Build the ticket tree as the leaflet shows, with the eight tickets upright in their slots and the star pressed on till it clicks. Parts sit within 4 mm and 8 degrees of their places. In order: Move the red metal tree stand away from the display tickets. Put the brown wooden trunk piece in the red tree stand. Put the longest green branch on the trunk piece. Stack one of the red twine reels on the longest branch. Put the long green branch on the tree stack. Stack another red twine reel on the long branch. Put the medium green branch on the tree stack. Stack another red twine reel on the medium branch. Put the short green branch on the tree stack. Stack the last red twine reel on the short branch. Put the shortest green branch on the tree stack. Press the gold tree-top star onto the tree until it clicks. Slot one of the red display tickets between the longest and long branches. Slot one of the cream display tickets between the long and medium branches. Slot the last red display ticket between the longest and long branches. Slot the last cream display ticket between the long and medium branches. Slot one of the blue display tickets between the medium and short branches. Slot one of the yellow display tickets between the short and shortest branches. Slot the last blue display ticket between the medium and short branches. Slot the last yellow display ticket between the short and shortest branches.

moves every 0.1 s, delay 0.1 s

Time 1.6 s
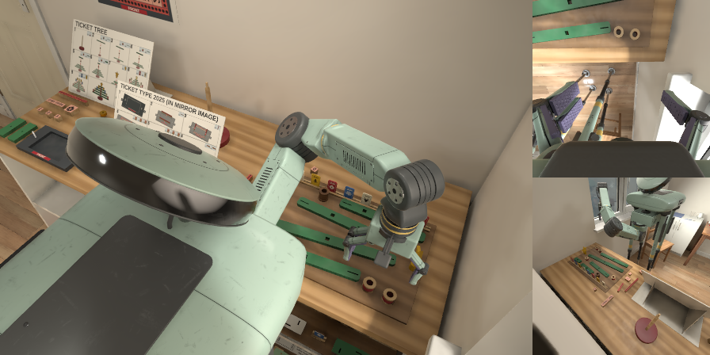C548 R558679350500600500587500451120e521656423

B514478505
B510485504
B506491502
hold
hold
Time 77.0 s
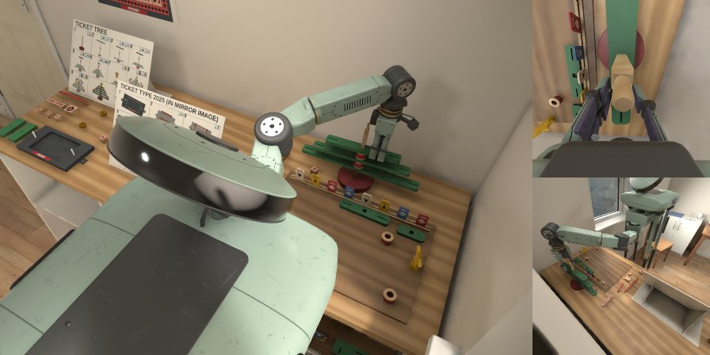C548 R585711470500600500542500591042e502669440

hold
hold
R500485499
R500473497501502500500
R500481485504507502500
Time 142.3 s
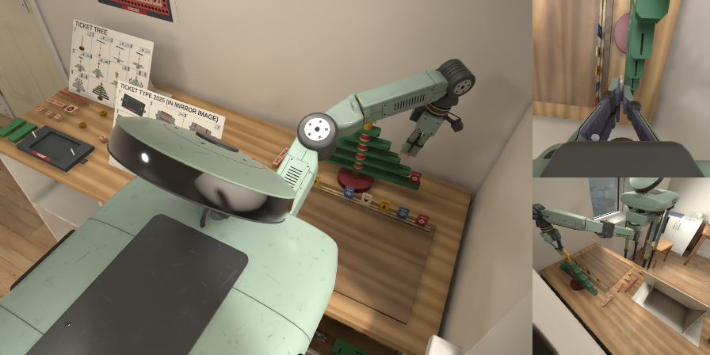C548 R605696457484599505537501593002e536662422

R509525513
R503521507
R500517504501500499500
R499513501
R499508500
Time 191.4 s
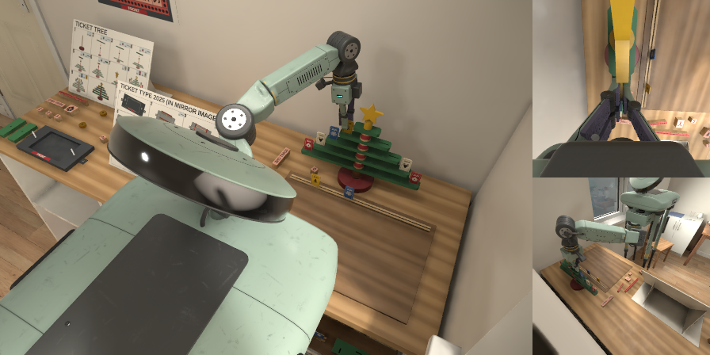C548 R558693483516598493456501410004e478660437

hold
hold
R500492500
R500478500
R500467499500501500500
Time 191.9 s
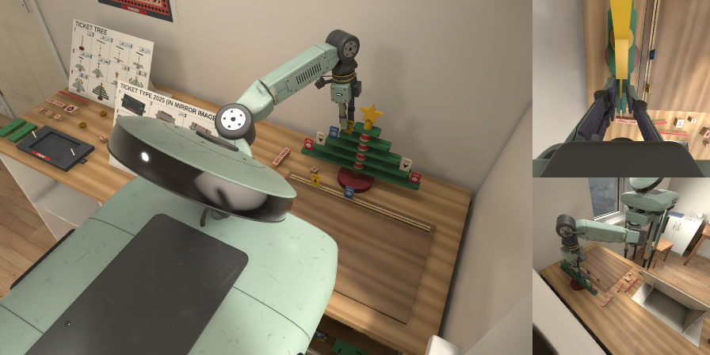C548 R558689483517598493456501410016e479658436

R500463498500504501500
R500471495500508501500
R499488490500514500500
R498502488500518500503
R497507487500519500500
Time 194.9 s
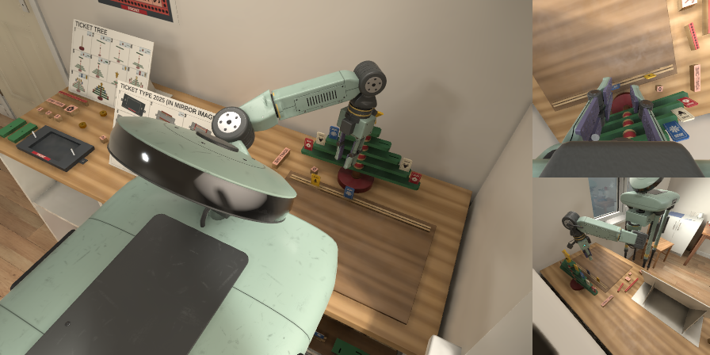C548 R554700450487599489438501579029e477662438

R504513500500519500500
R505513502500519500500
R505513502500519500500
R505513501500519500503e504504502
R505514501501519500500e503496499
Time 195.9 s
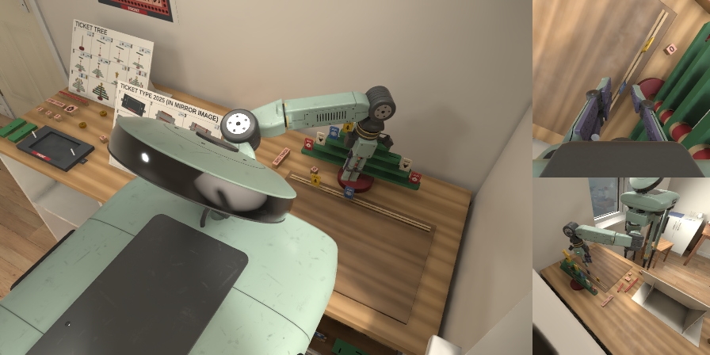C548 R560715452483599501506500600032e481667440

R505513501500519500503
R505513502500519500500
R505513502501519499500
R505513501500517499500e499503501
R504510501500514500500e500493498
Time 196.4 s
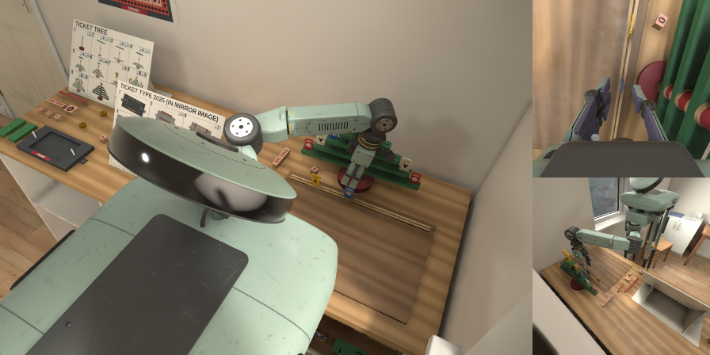C548 R563723452485599507543500590035e482671441

R503507501500511500500e500490497
Re499496499
hold
hold
hold
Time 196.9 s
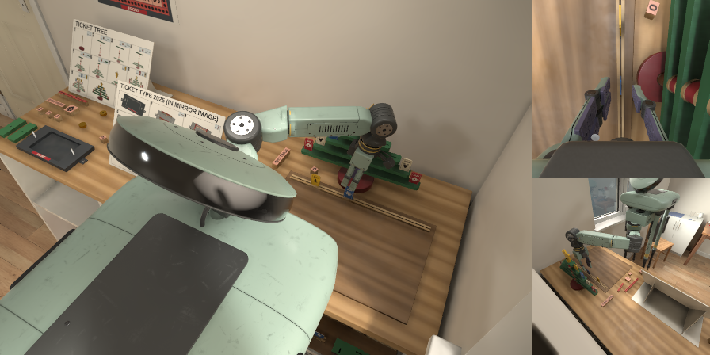C548 R563724453485599508549500587035e482669441

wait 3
R504510497501500500481
R507520495501500501500
R506525496
R503525498
R501519499
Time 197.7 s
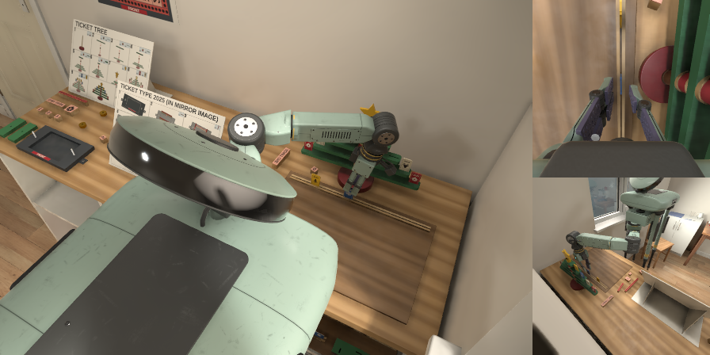C548 R566734451484598509549500587016e485673442

R500512500
hold
hold
R500500500
R500500500500500500484
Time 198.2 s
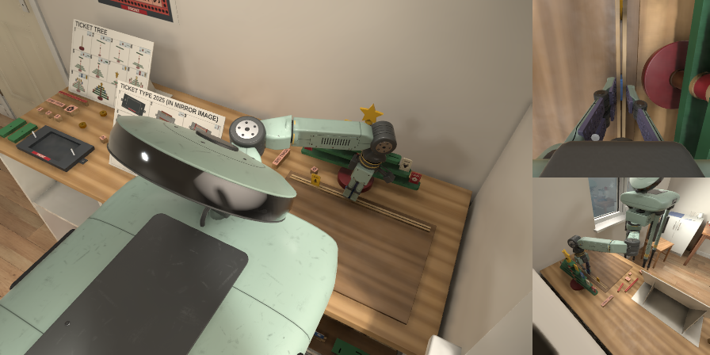C548 R566737451485598509549500587016e485674442

hold
hold
hold
hold
hold
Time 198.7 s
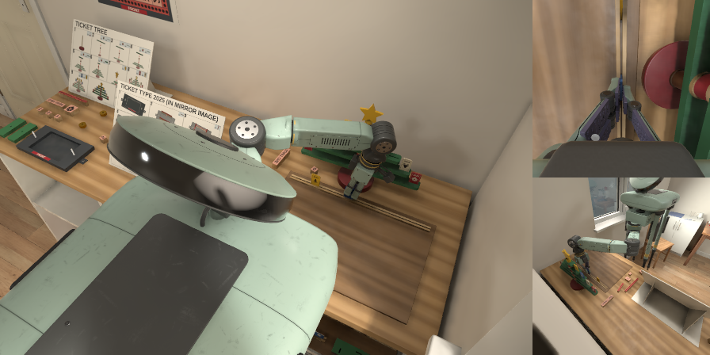C548 R566737451485598509549500587002e485674442

hold
hold
hold
hold
R500492500
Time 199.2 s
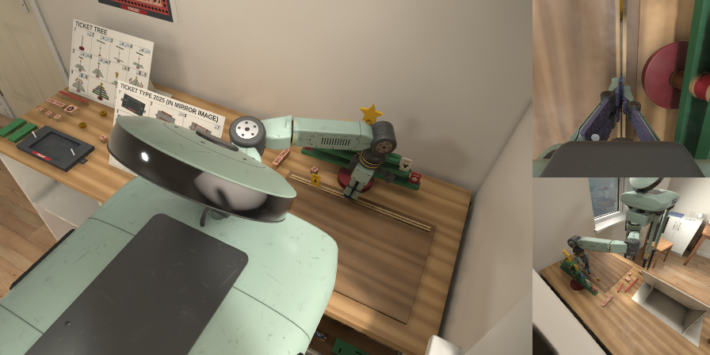C548 R566737451484598509549500587002e485674442

R501483500
R503473500
R507466499500499500500
R516462498
R525459497500499500500
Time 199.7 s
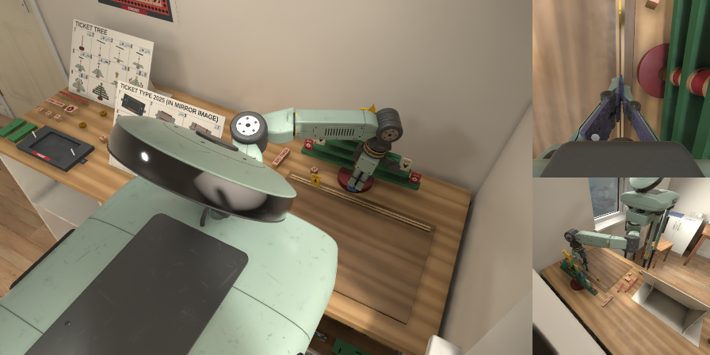C548 R569721451485598509548500588002e488667440

R531461497
R533462499500499500500
R535463504500498500500
R535464510
R534466518501499500500
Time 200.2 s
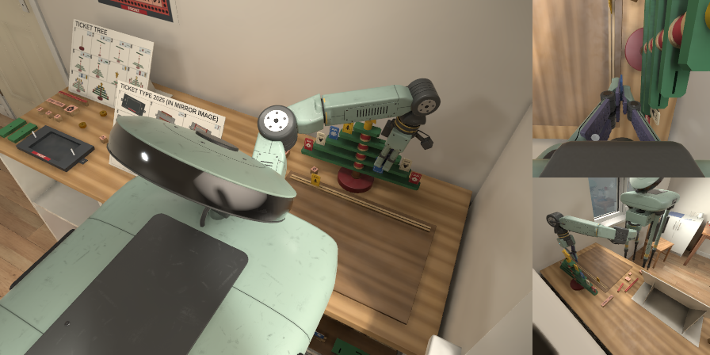C548 R587700452484599507546501589002e510659434

R531471524
R526482525501499500500
R519497522
R510509514502499500500
R504514507
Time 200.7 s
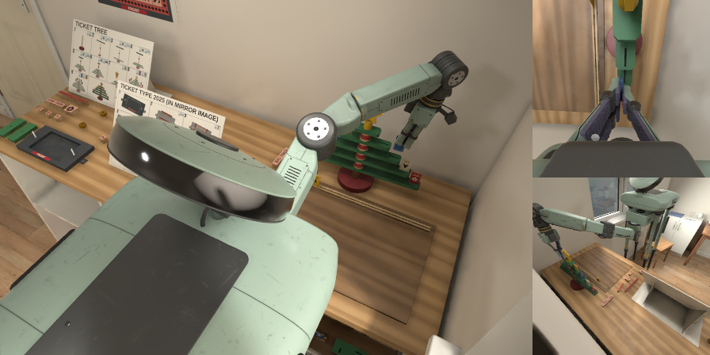C548 R599694462484598507544501590002e529660426

R500515503
R499512501
R500507500
hold
hold
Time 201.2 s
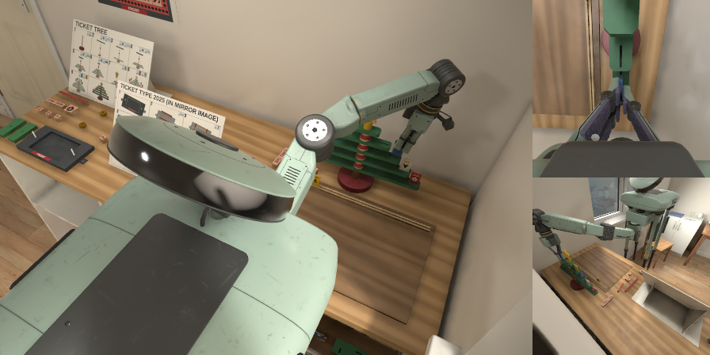C548 R599699463484598508544500590002e527662428

hold
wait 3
R497503501
R495507501500501499500
R497508501
R499507500500500500500
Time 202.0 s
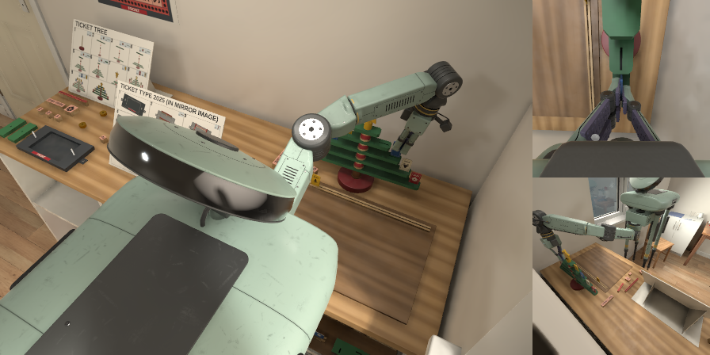C548 R598701463485599508545500589002e524662430

R501505500
R501503501
R499502500
R498503499
hold
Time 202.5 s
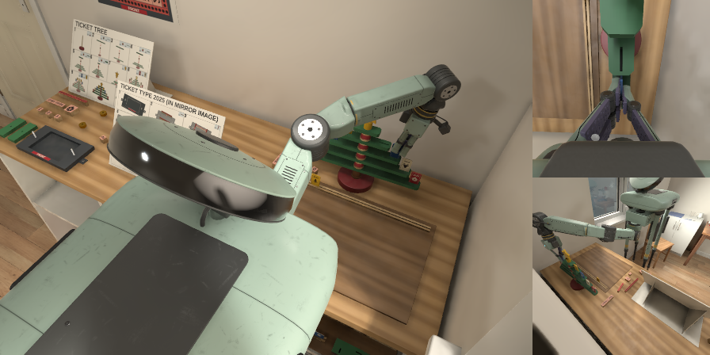C548 R598703463484598508545500589002e524663430

R501502500
hold
hold
R500499501
hold
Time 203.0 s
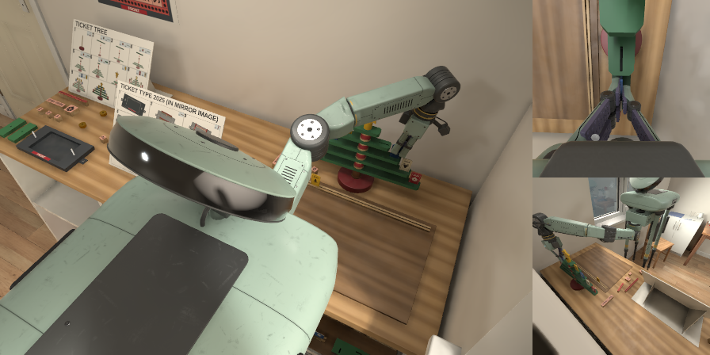C548 R598703463484598508545500589002e524663430

hold
hold
hold
R500500500500500500510
hold
hold
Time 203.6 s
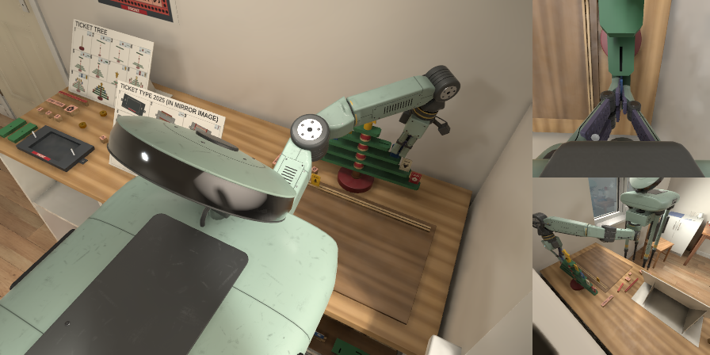C548 R598703463484598508545500589006e524663430

hold
hold
hold
R500492500499500498500
R500478500498500495500
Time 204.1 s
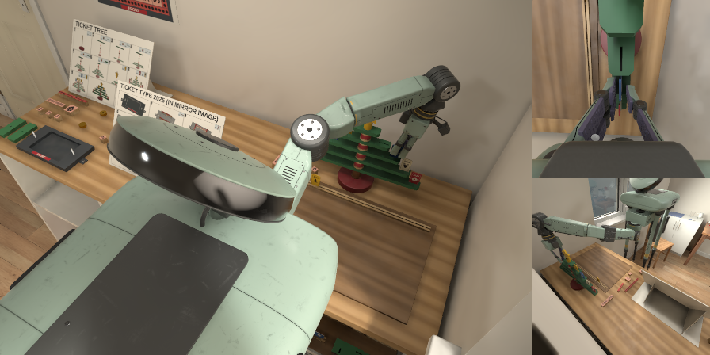C548 R598702463486599508545500589016e524663430

R497468498497500493500
R492465496496500492500
R480479494497501495504
R464502491499501499500
R454520490500501502507
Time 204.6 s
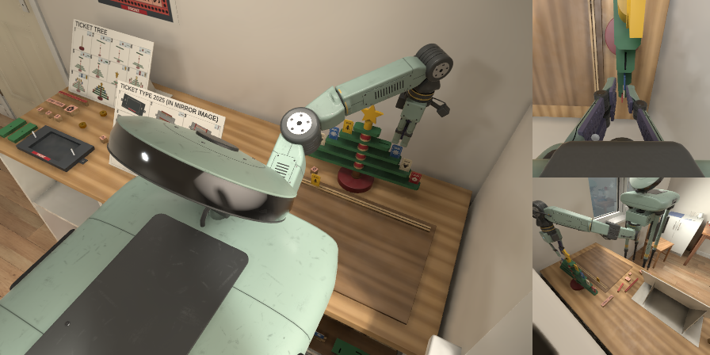C548 R592690461495600503545499589019e510658433

R451527492500501503500
R452528496500501503504
R452530500501500503500
R453531504501501503504
R453532508500501503500
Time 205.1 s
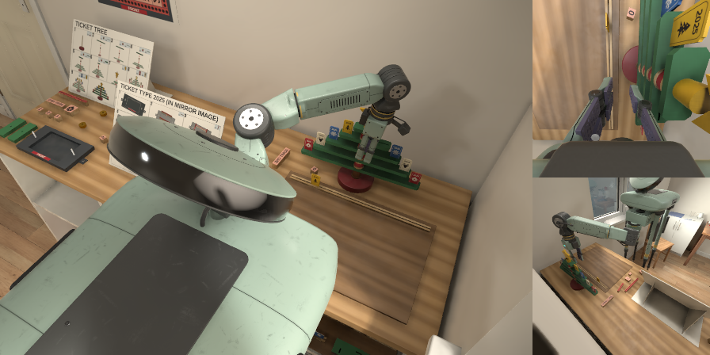C548 R566704459491599506547499588028e482662438

R454532510500501503503
R454532512501501504500
R458530512
R466525511501500502500
R477516507501500502500
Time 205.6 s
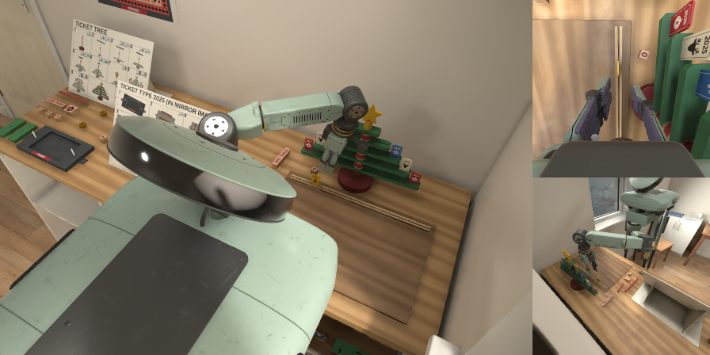C548 R542721465486599508548500588033e462669437

R489507503
R498501501500500501503
hold
hold
R500500500
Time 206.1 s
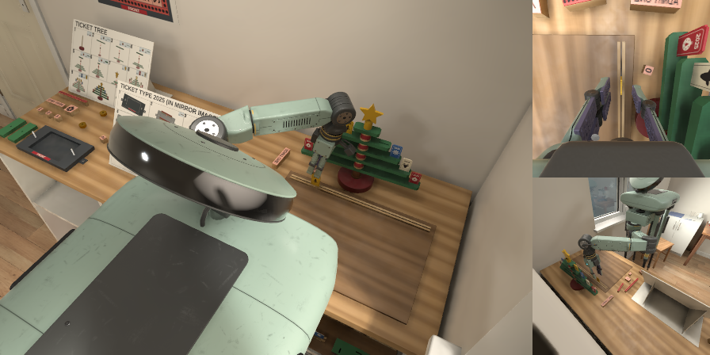C548 R538724466485598509548500588036e460669437

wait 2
R504510498499501500479
R507521496
R506526497
R502524499
R501518499
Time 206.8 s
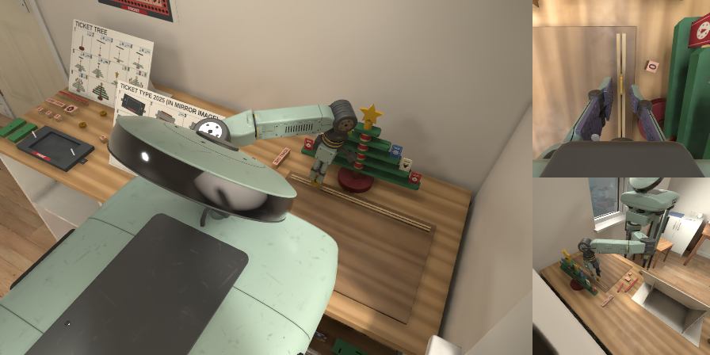C548 R540732465484598508549501587020e462674439

R500512500
R500506500
hold
hold
R500500500500500499485
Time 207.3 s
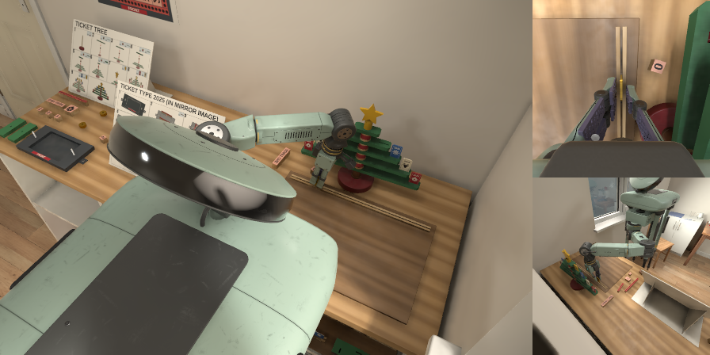C548 R540737465485598508549501587015e462675439

hold
hold
hold
hold
hold
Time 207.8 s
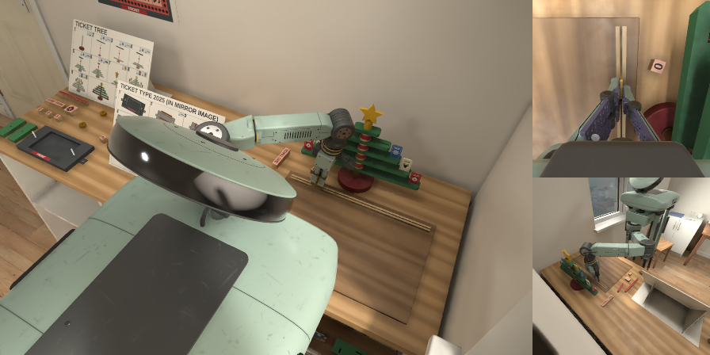C548 R540737465485599508549500587002e461676439

hold
hold
hold
hold
R500491500
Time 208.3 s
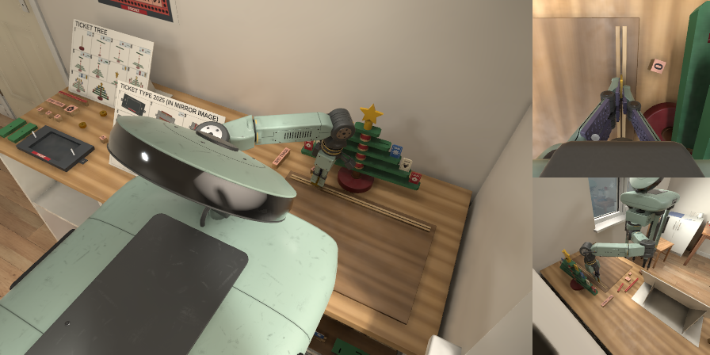C548 R540737465485599508549500587002e461676439

R501481500
R505471499
R511464498
R522462496500499501500
R532463493
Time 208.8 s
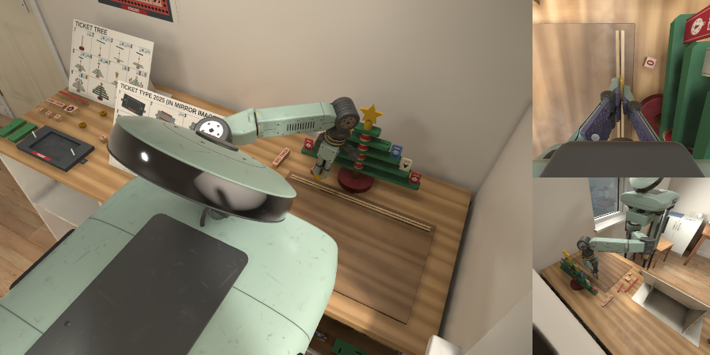C548 R543723465485599508549500587002e467668438

R540463492
R541465492500499500500
R543465492
R542466493501499500500
R541466495501499500500
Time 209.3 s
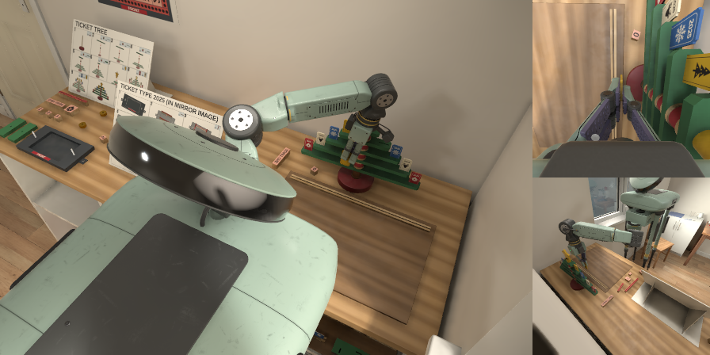C548 R565704460484599507547501588002e490659437

R540465498
R540463503500499499500
R537465509
R530474517501499500500
R521487522
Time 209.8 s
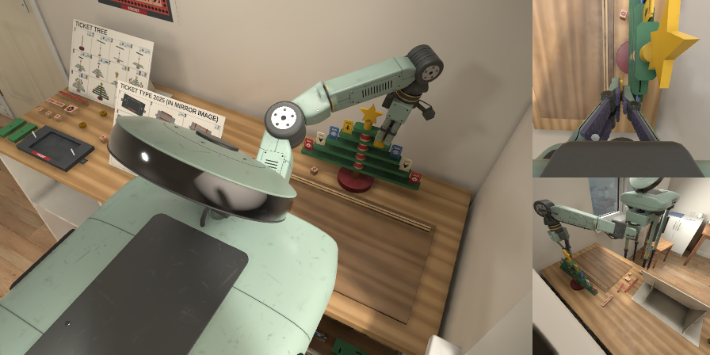C548 R586685462485599506546502589002e517654429

R511502517
R503514507
R499516503
R499512502
R500507500
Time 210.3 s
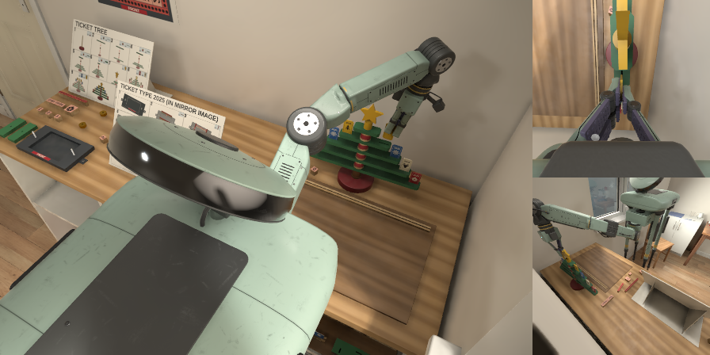C548 R590688467484598507545501589002e521656429

hold
hold
hold
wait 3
R498504502
R497508503501499499500
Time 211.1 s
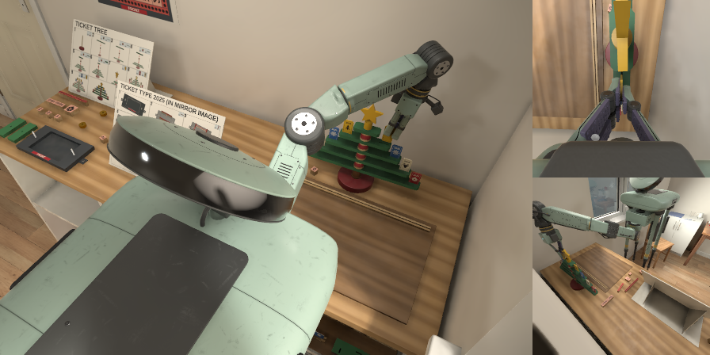C548 R590689467484599507545501589002e520657429

R498509502
R499507501
R501505501
R501503500
R500503500
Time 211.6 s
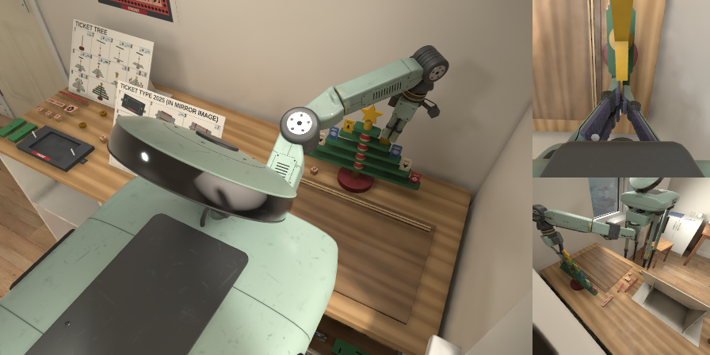C548 R589692468485599508544500590002e518658431

R499504499
R499504500
R500505500
hold
hold
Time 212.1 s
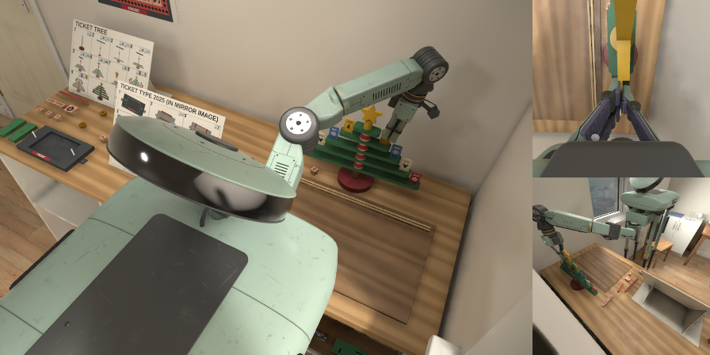C548 R589692468485599509544499590002e518658431

hold
R500501501
R500498501
R500494500
R500491500
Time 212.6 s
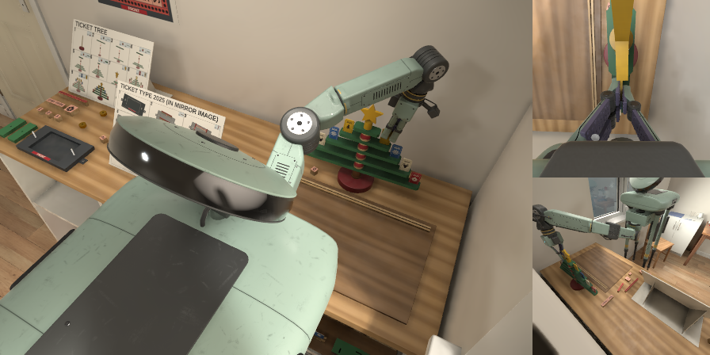C548 R589691468485599508544500590002e518658430

R500493500
hold
R500500500
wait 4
R500503500
R500506499499500501500
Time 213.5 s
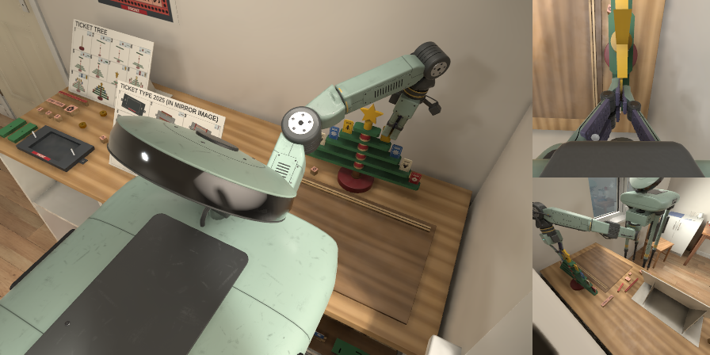C548 R589690468485599508544499590002e519657430

R500507500
R500506500
R501504500
R501503500
R500502500
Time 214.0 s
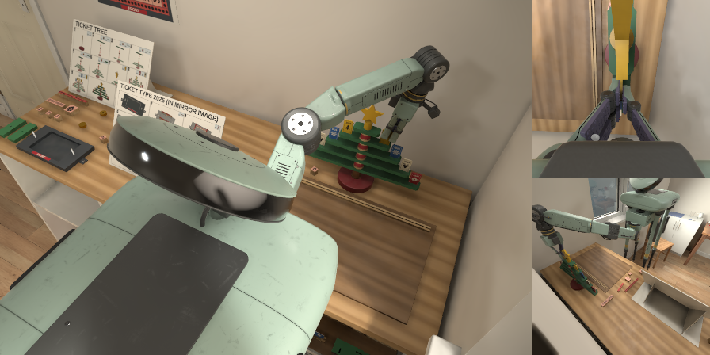C548 R589693468484598507544501590002e519658430

R498502500
R499502499
R501502500
hold
hold
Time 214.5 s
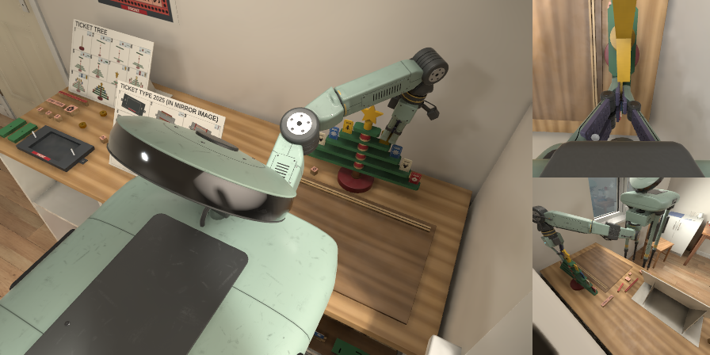C548 R589694468484599507544501590002e518659431

hold
hold
hold
R500500500500500500510
hold
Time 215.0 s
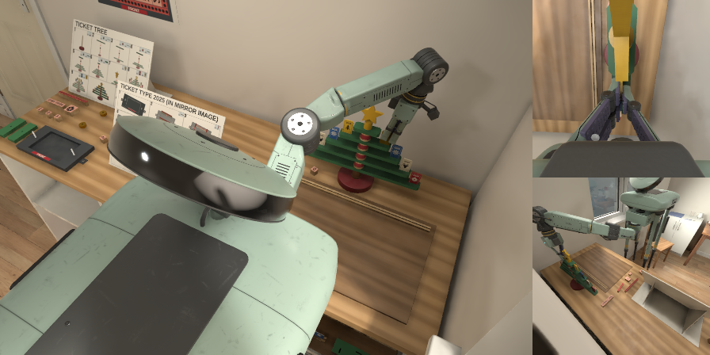C548 R589694468484599507544501590002e518659431

hold
hold
R500492500499500498500
R500478500498500495500
R500466498497500493500
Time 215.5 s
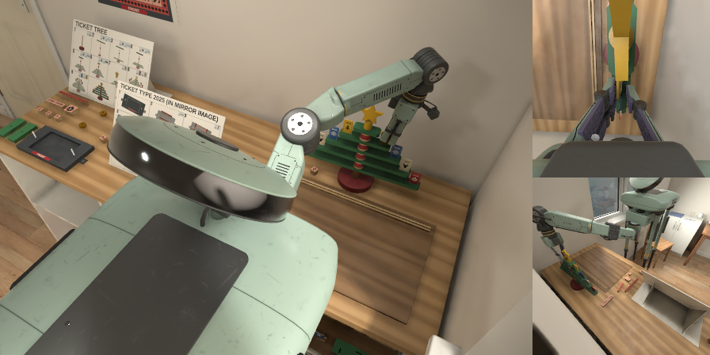C548 R589691468486599506544501590016e518657430

R501461495496500492500
R494467488497498493523
R479483478499495497500e463485504
R463495478500493499540
R451500488499493500500
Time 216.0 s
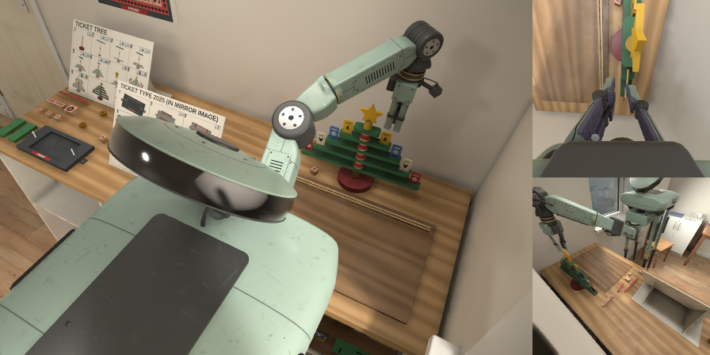C548 R583676461497600502540499592027e504650430

R446501498499493501540
R444502504499494501500
R445501508499494501540
R444501511499494501533
R445501513499494501540
